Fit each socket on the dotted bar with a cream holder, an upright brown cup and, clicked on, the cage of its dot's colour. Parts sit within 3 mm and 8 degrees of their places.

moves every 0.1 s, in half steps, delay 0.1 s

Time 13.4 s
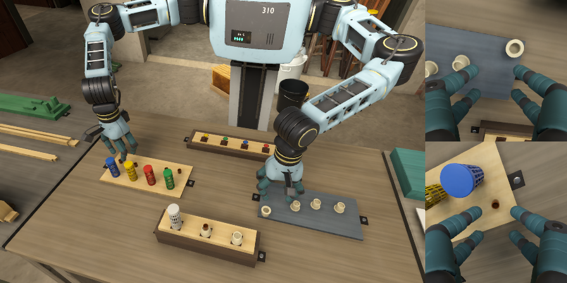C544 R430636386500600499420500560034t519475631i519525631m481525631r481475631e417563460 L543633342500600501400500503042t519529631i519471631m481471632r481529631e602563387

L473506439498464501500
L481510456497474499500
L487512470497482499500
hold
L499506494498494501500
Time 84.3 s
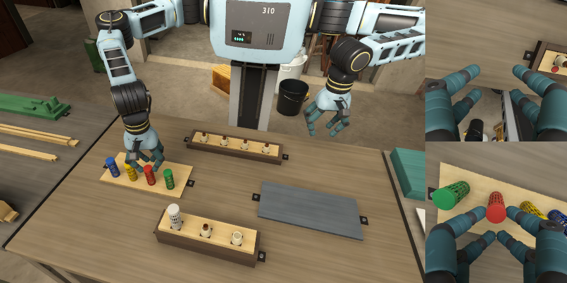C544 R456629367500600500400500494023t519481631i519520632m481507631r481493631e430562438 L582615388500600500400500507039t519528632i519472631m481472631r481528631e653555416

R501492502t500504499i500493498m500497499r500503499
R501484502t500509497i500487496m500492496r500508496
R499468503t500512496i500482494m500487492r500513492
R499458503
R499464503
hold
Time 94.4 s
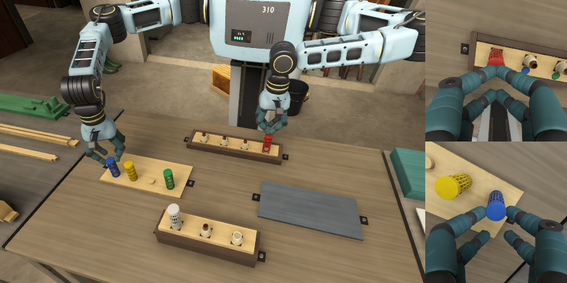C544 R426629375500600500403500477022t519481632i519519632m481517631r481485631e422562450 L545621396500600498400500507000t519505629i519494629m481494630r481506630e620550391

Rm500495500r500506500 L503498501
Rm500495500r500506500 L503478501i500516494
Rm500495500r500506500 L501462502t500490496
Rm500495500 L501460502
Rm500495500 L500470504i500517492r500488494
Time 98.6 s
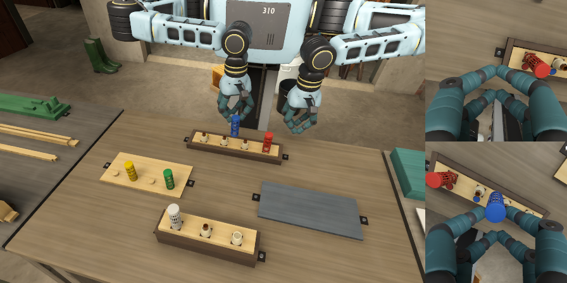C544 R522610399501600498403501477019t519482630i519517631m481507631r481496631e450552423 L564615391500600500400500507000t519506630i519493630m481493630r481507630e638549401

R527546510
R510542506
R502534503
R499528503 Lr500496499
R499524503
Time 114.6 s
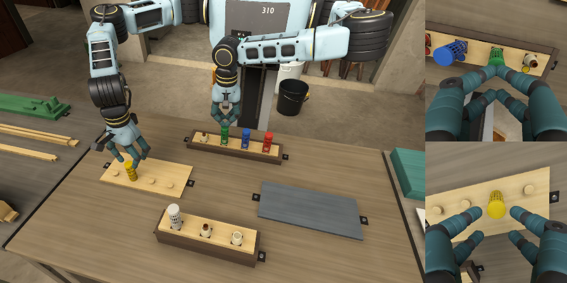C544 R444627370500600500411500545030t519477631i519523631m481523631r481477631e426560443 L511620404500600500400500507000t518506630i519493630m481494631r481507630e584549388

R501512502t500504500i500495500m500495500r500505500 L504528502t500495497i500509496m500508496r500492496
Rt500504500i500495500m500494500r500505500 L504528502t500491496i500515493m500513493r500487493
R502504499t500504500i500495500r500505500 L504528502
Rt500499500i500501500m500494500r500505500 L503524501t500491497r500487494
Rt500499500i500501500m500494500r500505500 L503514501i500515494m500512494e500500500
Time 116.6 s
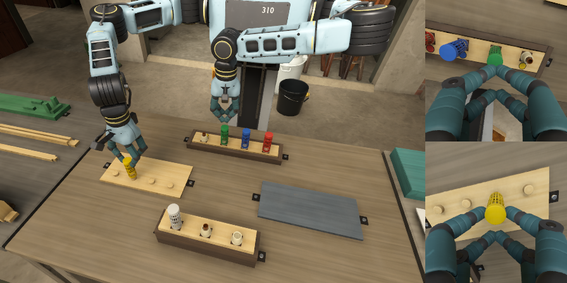C544 R444624370500600500411500545019t519482631i519517631m481505631r481493631e426559444 L511615405500600500400500507000t519506631i519494631m481493630r481507630e584546388

hold
Li500505498
Lt500497499
Li500504498
R504496502 L504500502
R506484506 L510500501t500497499
R512472509 L521500497
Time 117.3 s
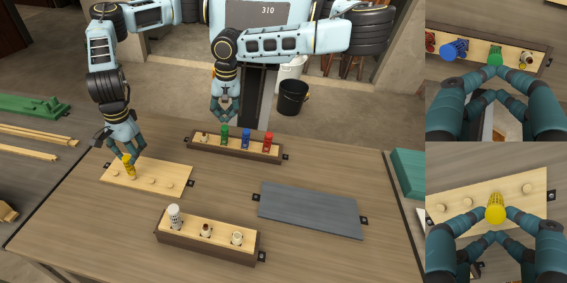C544 R444623370500600500411500545019t519482631i519517631m481505631r481493631e426558444 L511615405500600500400500507000t519506631i519494631m481493630r481507630e585546388

R534456526 L543498491t500498499
R561448545 L565498485
R593450568 L582498482
R615456585 L587500482
R631468597500500500500 L574500484i500504498
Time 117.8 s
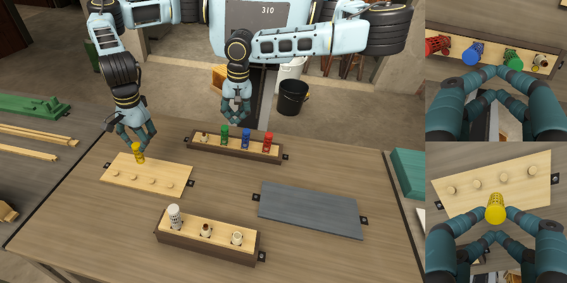C544 R453615376500600499411500545019t519482631i519517631m481505631r481493631e424555447 L521615402500600500400500507000t519507631i519494631m481493630r481507630e593545387

R637478603 L556500488r500497499
R642486607499500498500e504490495
R640494608e511488484
R635500604 Lm500503499
R627508597
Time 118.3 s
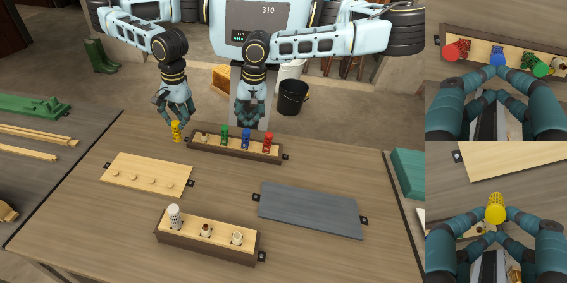C544 R481611397499600498411500545019t519482631i519517631m481505631r481493631e424553448 L529615400500600500400500507000t519507631i519494631m481493630r481507630e603546388

R605518580 L503498501
R578528561 Li500503498
R547534537501500497500 Lt500498499
R524534521
R511530510
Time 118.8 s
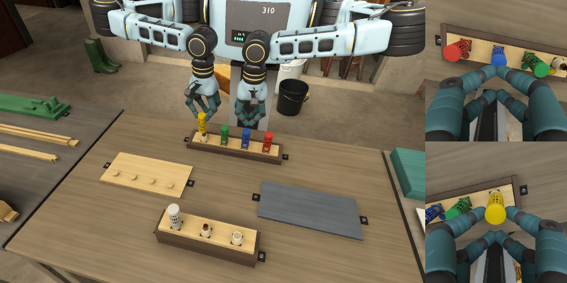C544 R496616408500600498411501545019t519482631i519517631m481505631r481493631e427554442 L529615400500600500400500507000t519506631i519493630m481493630r481507630e603546388

R503526505
R501524502
R501522502
R501524502
R501524502 Lm500504499r500496499
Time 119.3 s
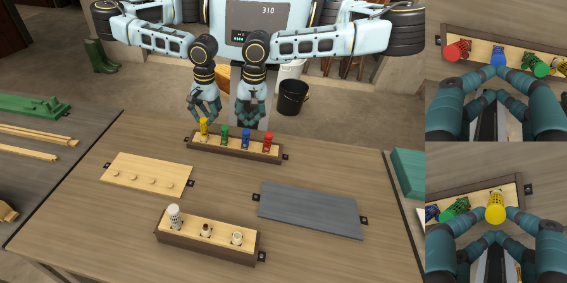C544 R496621408501600498411501545019t519482631i519517631m481505631r481493631e427556442 L529615400500600500400500507000t519506631i519493630m481493630r481507630e603546388

R501522502
R501516502
R501510502
hold
hold
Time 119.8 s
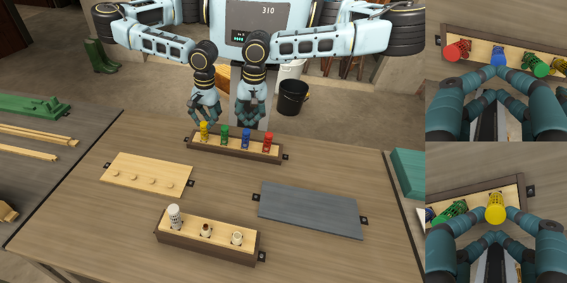C544 R496624408501600498411501545019t519482631i519517631m481505631r481493631e428558441 L529615400500600500400500507000t519506631i519493630m481494631r481507631e603546388

hold
Rt500507498i500489497m500489495r500510496
R501496502t500502499i500496499m500496498r500503498
Rt500499500i500501500m500501500r500499500
R501494502t500497500i500503500m500503500r500497500
R503486501501500502500t500495500i500505500m500505500r500495500
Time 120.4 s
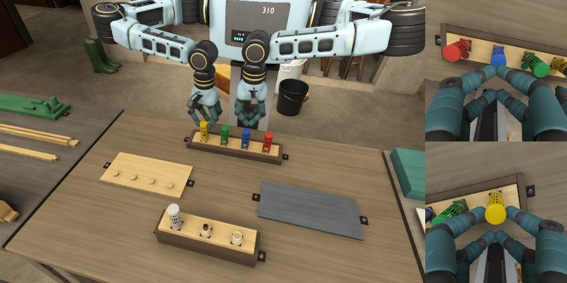C544 R496624408501600498411501545023t519480631i519519631m481506631r481491631e427558442 L529615400500600500400500507000t519506631i519493630m481494631r481507631e603546388

R501472502504500502500t500484500i500515499m500523500r500479500
R491448505t500488500i500512500
R475426508t500495500i500507500m500518500 Lr500497498
R446418515i500501500e468464551 L499492503
R416420524m500504500e451468582 L493482504
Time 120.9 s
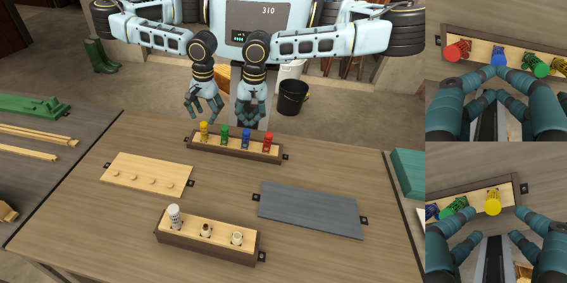C544 R493615409500600500411500545046t519469631i519531631m481528631r481472631e426554444 L529615400500600500400500507000t519506631i519493630m481494631r481507630e603546388

R382434532 L477468509500504500500m500503498
R358450539r500499500 L453460514500508500500
R355468541 L418462523500512500500
R367484539 L388472531500516500500
R399500529 L368486536500520500500
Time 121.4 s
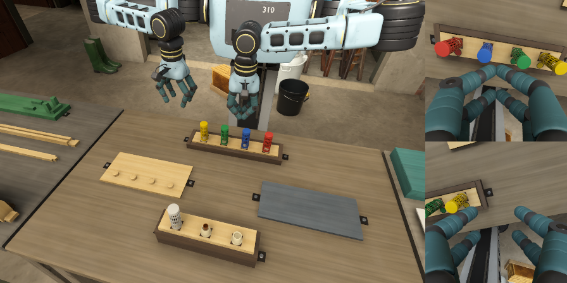C544 R469605415501600499411501545044t519470631i519530631m481530631r481470631e415553469 L519609402500600500401500512000t519506631i519493630m481494630r481507630e593543388

R432512522 L363502539500520500500
R463512512 L379520534499518503500
R485508506 L403534529499514503500
L438538520499510503500
L466536513
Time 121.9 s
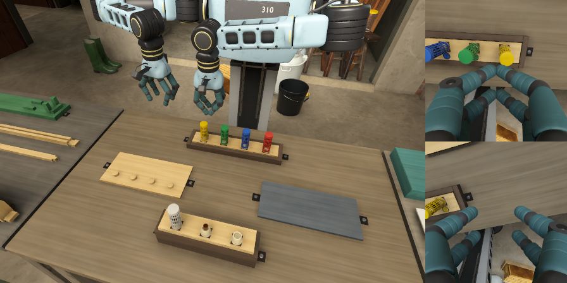C544 R460607418500600500411500545044t519470631i519530631m481530631r481470631e413555478 L497612408501600500403501523000t519506631i519493630m481494630r481507630e571547392

L485524506
Lt500499499
hold
hold
hold
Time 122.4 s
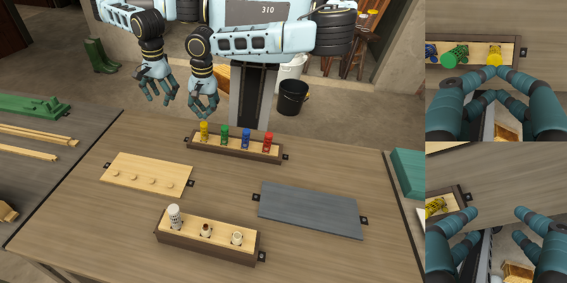C544 R460607418500600500411500545044t519470631i519530631m481530631r481470631e413555478 L495615409500600500403500524000t519507630i519493630m481494630r481507630e569548393

L505514501e500502500
L507528500t500498499e502506499
L507536500
L506534499
L504530500
L503526501
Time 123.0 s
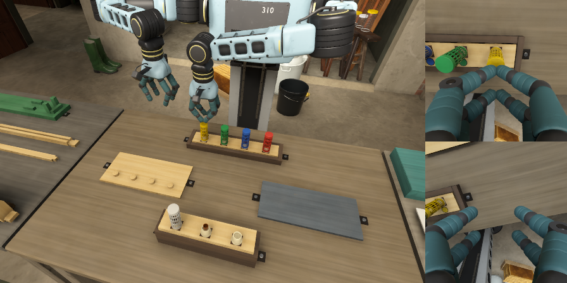C544 R460607418500600500411500545044t519470631i519530631m481530631r481470631e413555478 L495620409500600500403500524000t519507630i519494630m481494630r481507630e569549392

L503528501t500494499i500509497m500508497r500492497
L503528501t500490497i500514494m500513494r500487494
Li500515494
hold
L506514499t500491497i500516494
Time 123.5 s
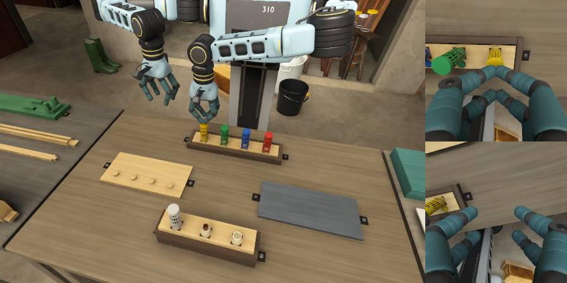C544 R460607418500600500411500545044t519470631i519530631m481530631r481470631e413555478 L495621409499600498403499524000t518505629i519494629m481494630r481506630e568550393

L504500500t500490497
L503480501t500491497i500515494
L500462500t500490496i500516494
L499460503i500516493
Lt500489496
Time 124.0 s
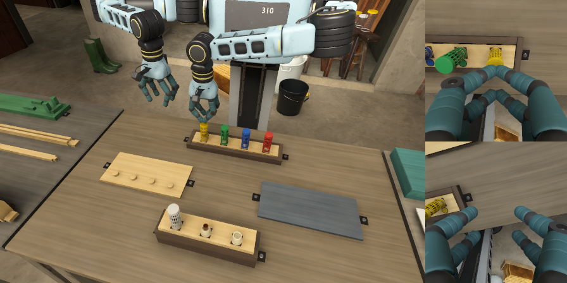C544 R460607418500600500411500545044t519470631i519530631m481530631r481470631e413555478 L495617408500600500403500524000t518505631i519495631m481494630r481506630e569548393

hold
Li500516492
Lt500489495
hold
L503498501t500490495i500516492
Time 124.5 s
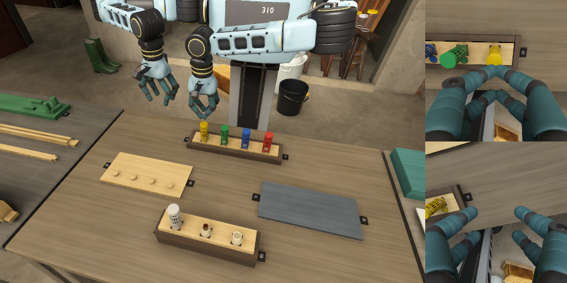C544 R460607418500600500411500545044t519470631i519530631m481530631r481470631e413555478 L495615409500600500403500524000t518505631i519494631m481494630r481506630e568547393

L503490501t500499497i500506495m500503497r500497497
L504478502t500514499i500489499m500488500r500512500
L508454502t500523500i500477500m500478501r500522501
L515434505t500522501i500477501m500478502r500522502
L529424511
